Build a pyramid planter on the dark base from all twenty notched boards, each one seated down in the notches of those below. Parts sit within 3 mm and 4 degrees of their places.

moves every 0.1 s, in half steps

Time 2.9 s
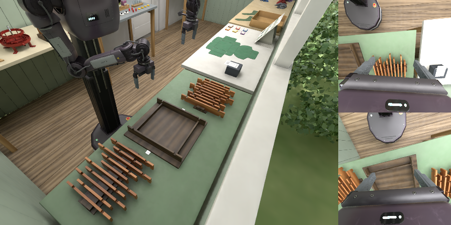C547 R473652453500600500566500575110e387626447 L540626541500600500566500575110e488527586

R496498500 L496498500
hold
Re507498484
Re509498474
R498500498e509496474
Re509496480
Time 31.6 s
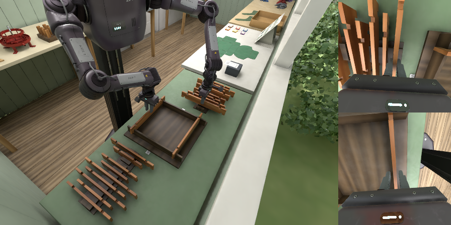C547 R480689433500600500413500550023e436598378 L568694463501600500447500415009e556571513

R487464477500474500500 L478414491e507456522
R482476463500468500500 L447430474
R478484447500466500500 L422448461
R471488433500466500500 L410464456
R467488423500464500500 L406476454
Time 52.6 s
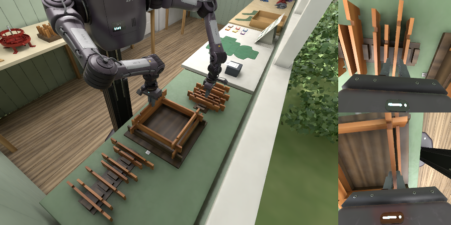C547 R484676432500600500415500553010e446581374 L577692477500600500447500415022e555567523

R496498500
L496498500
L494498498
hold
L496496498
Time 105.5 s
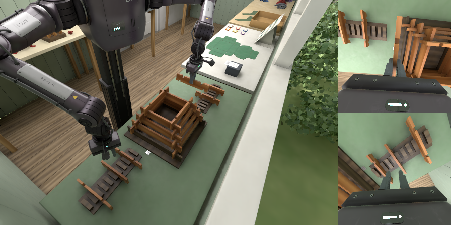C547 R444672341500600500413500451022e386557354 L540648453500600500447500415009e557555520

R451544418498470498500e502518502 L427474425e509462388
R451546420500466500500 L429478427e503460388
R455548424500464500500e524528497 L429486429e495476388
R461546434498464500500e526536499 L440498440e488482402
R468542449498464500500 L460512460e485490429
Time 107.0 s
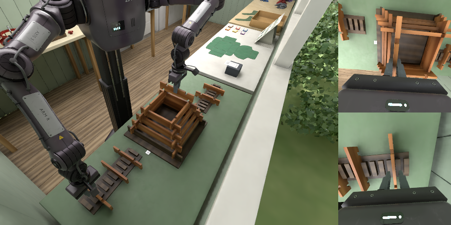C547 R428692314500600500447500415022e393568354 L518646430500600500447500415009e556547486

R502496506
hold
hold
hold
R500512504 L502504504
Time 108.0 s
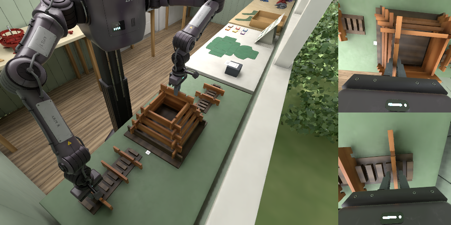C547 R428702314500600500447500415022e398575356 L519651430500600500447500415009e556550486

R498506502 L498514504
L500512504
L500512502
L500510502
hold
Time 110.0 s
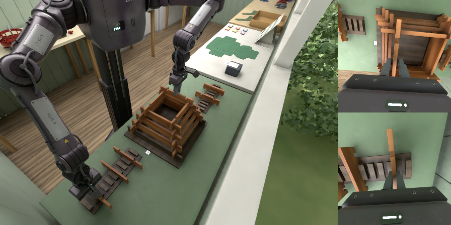C547 R428696314500600500447500415009e395571355 L520648431500600500447500415022e556549488

R515408523 L556472552e511478572
R536418549 L571506565
R551432566 L577532571
R557440570 L577544569
R559446572 L575550565
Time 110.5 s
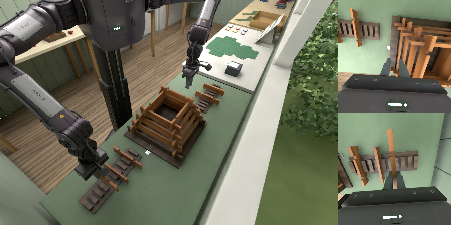C547 R439675327500600500447500415009e387559354 L538650447500600500447500415022e558549511

R557452574 L573552563
R559454576 L569552563
R559454576 L569554561
R559456576 L569558563
R561458578 L569558561e489528532
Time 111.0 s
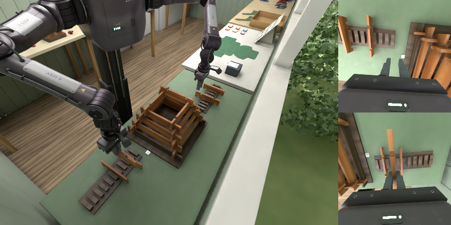C547 R455662347500600500446500416009e391556353 L558666464500600500447500415022e556554526

R561458578 L566560559e491532524
R561460576 L564564559
R561462578 L562564556
R561464578e574488501 L558566550
R561466578 L546562540
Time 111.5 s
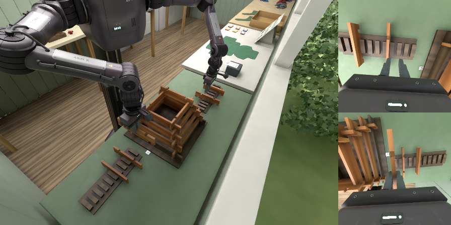C547 R473652368500600500446500416009e407553353 L577684480500600500447500415022e554562528

R561466578 L529552527e501532480
R559468580e585482519 L513532514e501526484
R561472580e593460528 L500512504e500512492
R561476578e591460534
R559484578e586480539
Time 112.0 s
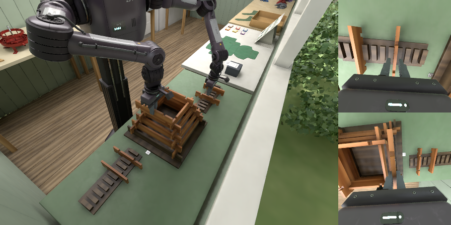C547 R491644390500600500447500415009e431546359 L581692483500600500447500415022e554567526

R551498566
R534512545
R517516523
R504508508
hold
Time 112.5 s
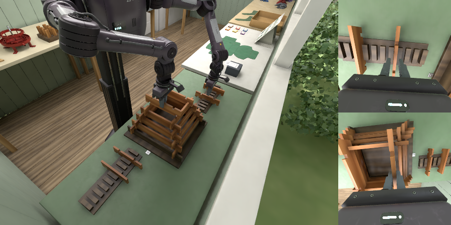C547 R501646401500600500446500416009e443548365 L581692483500600500447500415022e554566526

hold
hold
hold
R496500500
R494500496 L496498498
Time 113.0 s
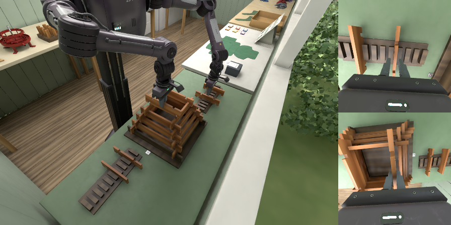C547 R500646401500600500446500416009e443548365 L581692484500600500447500415022e554566526

R494500496
hold
hold
hold
R498504500 L496514502
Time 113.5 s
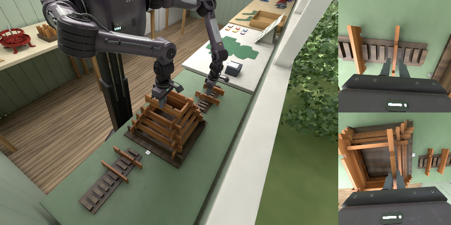C547 R500646400500600500447500416009e442548364 L581692483500600500447500415022e554566526

R496510498 L496530502
R496516498 L496536500
R496516500 L498534498
R496516500 L498528500
R496516500 L496518502500500498478
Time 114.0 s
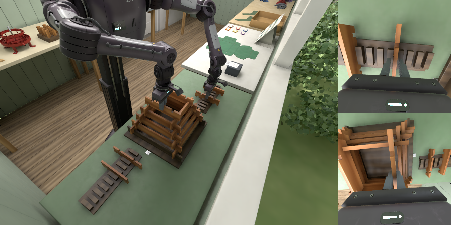C547 R500650400500600500447500416009e443550365 L581702483500600500447500415022e554572521

R496514500 L496508500
R498512500 L496500500500500500500
R498510500 L498498500
R496510500
hold
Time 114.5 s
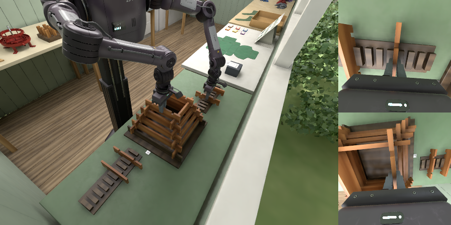C547 R500654400500600500447500416009e444552365 L581703483500600500447500415009e554573520

hold
R496502500500498500513
hold
hold
hold
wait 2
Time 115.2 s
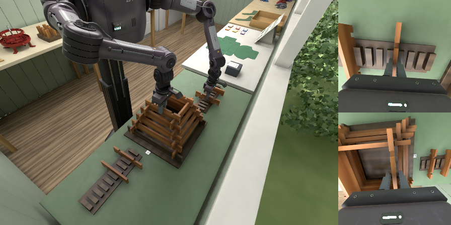C547 R500654400500600500447500415022e444553365 L581703483500600500447500415009e554573520

R498494500 L496494500
R498476502 L496476500
R494456498 L498452500
R477448483 L498424500
R459454468 L496402498500498500500
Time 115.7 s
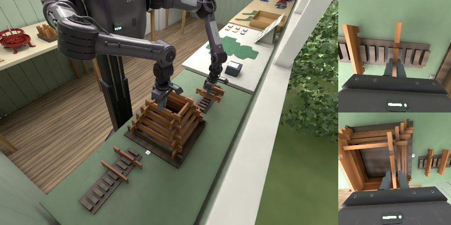C547 R499647399500600500447500415022e440548363 L581693483500600500447500415009e554567526

R444488450 L490392492500486500500
R433526439e435504469 L481392485500472500500
R431550437e439514474 L475398471502466500500e495468520
R435556439e439520476 L468404459502464502500
R438560442e443526482 L462412451500464502500
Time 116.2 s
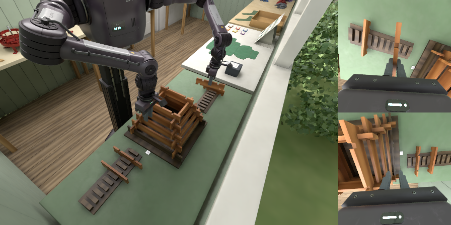C547 R482653383500600500447500415022e423549355 L576665477501600500469500405009e552557536

R438564446e449528486 L454422444500464502500
R440568448e454528490 L447430436502464500500
R442568448e460526494 L443436428500466500500
R444572448500502498500e456536496 L439446424500466500500
R448574452e460548500 L437452422500466502500
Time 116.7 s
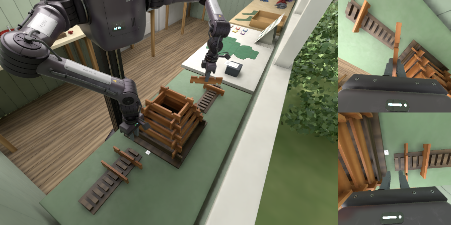C547 R466672368500600500447500415022e409558353 L562646459501600500502500400009e555553528

R450578458e470550503 L435460421500466502500e519478421
R458576464e478552507 L435466419500466500500e514460405
R473564475e492544506 L435470419500464500500e510450398
R486546489e506530506 L435476419500464500500e500452396
R496524498e510516504 L435482419500464500500e494470398
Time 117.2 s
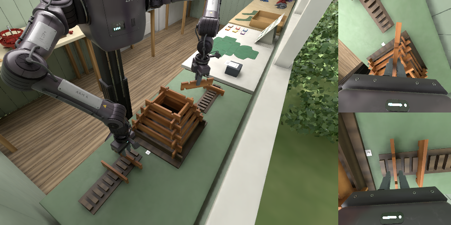C547 R457691360500600501447501415022e404569354 L544637436500600500534500406009e558543504

R498506502498500500500e506506502 L435486421498462500500e486478398
L439492424498462500500e480482405
L443496430498462500500e479494415
L449502438500462502500
L456506446500462500500
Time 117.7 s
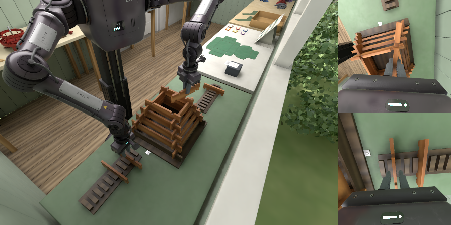C547 R457692360500600500447500415022e404570354 L528636415500600500565500424009e553540480

L464510459500462500500e478506445
L475512471498466500500e478496457
L485514483498474500500e485502471
L492512492498482500500
L496506500500490500500
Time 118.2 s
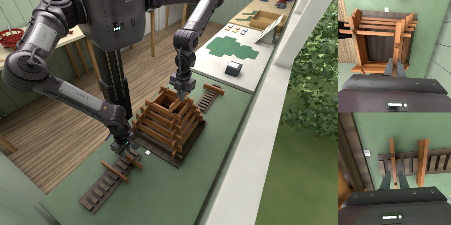C547 R457692360500600500447500415022e404570354 L522640407500600500584500445009e548541470

L500502504
hold
hold
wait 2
R500498504 L500498504
R502498504 L502498506
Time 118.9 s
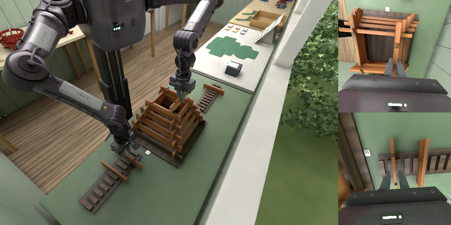C547 R457692360500600500447500415022e404570354 L522640407500600500585500447009e548542470

hold
R500498504 L500498504
hold
hold
R498514502 L500504502
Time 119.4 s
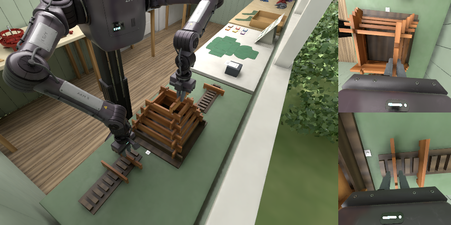C547 R457693360500600500447500415022e404570354 L522640407500600500585500447009e548542470

R498530502 L500510502
R498536502 L500516502
R500536502 L500516504
R500528502 L500516504
R500518504500500500478 L498516504
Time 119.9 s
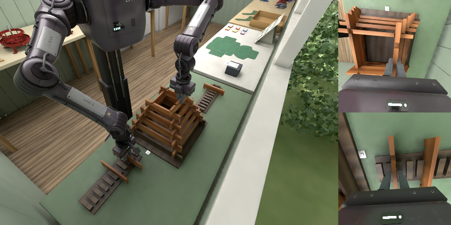C547 R457702360500600500447500415022e407575356 L522645407500600500585500447009e548544469

R500508502 L498514502
L500512502
L500510504
L498510504
hold
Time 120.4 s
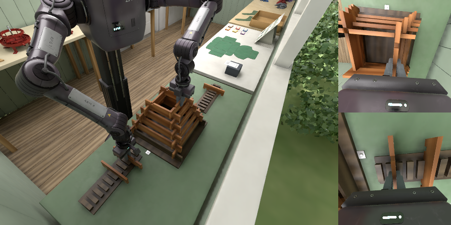C547 R457703360500600500447500415009e408576356 L522648407500600500585500447009e548546468

hold
L500502502500500500513
hold
hold
hold
hold
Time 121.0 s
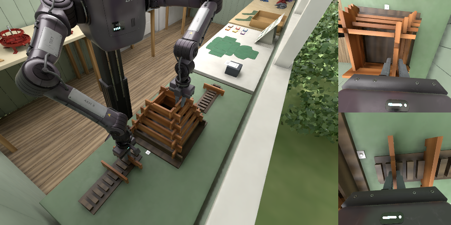C547 R457703360500600500447500415009e408576356 L522648407500600500585500447022e548546468

hold
L498496504
R498482502 L498482504
R498462502 L500460504
R500434502 L502446508500506500500
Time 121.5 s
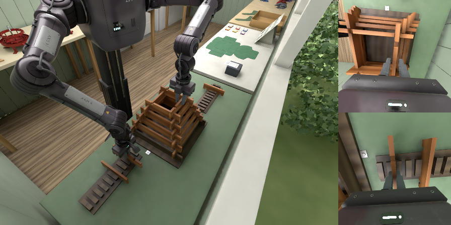C547 R457697360500600500447500415009e406574355 L522643407500600500584500446022e549544469

R500410504 L507440514500516500500e505462520
R502398508500508500500 L517452529500526500500e509464532
R504394512500520500500 L528470543500532500500e514474541
R509396520500530502500 L540490558500534500500e518484553
R517398529500534502500 L551504570500536502500
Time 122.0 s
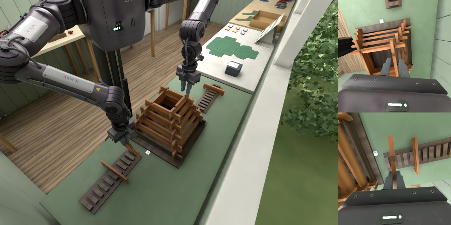C547 R459669363501600500433500426009e397561353 L529634418500600500566500425022e552536480

R524404539500534502500 L557514578500534500500
R528410547502536502500e522468497 L557522582500532500500
R532420557502536500500 L557528584500530500500
R536430561500536500500e546474498 L557532584500528500500
R539440566500538500500e562464501 L555534580500526500500e507524576
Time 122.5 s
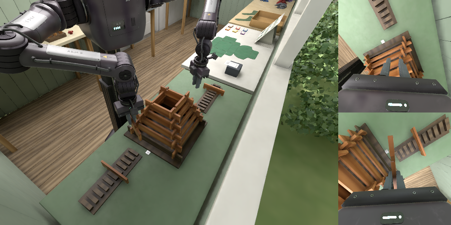C547 R468647377501600500412500453009e402553352 L546642440500600500542500409022e557538503

R541446570500538500500e574452507 L553536578500526498500e503536576
R541456572500536502500e579454513 L553540580500524498500e499542574
R543462574502536500500e581456519 L555540578500524500500e491540570
R543472574502538500500e581456527 L555542578500524500500e491540564
R543478572500538500500e581466531 L553542576500524498500e488534559
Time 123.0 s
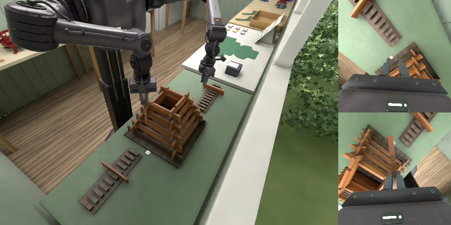C547 R480636397500600500401500486009e423540357 L562654461500600500520500402022e556549525

R541484570500538500500e575484531 L551542574500524498500e488530551
R539488570502536500500e571486535 L551544574500524500500
R537494565502536498500e568490539 L551544574500524500500
R534500559500536498500 L549546572500524498500
R530506553500538500500 L549548572500524498500e489522518
